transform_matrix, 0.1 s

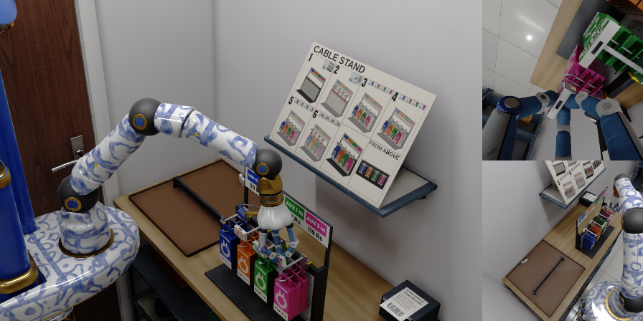R 374 -497 270, -2 -27 -96, 100 -3 -1, 7, tips 0 -16 145, 7 6 143, -7 6 143. Base. Camera -404 -1342 1290, 51 67 -54, 79 -61 0
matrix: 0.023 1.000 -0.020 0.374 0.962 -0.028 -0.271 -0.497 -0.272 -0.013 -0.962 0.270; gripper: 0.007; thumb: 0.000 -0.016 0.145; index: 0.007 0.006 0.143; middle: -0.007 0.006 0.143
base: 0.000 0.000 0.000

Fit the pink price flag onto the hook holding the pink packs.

matrix: 0.023 1.000 -0.021 0.374 0.976 -0.027 -0.217 -0.500 -0.217 -0.016 -0.976 0.270; gripper: 0.001; thumb: 0.000 -0.010 0.142; index: 0.004 0.002 0.141; middle: -0.004 0.002 0.141
